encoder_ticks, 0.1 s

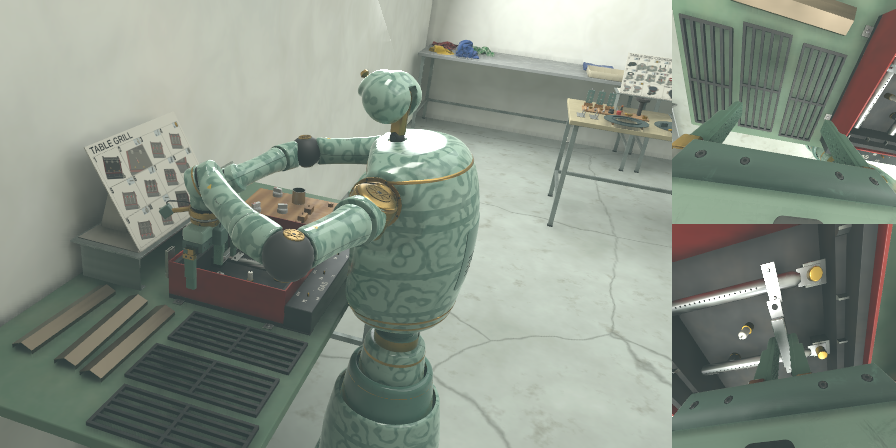R joints 90 -3 -93 69 116 -103 14, 491 68 105, -1 0 -100, 100 1 -1, 15. L joints 119 82 -101 119 138 -120 78, 383 399 236, -1 0 -100, 0 -100 0, 110. Torso joints 308. Base. Camera -195 1462 925, 24 -88 -42, -95 -31 10
3076,2017,991,2838,3365,881,2205,15,3399,2987,902,3407,3620,679,2939,110,308,0,0,2048

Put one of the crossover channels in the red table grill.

3057,2004,988,2822,3338,899,2195,0,3399,2987,902,3407,3621,679,2939,110,308,0,0,2048
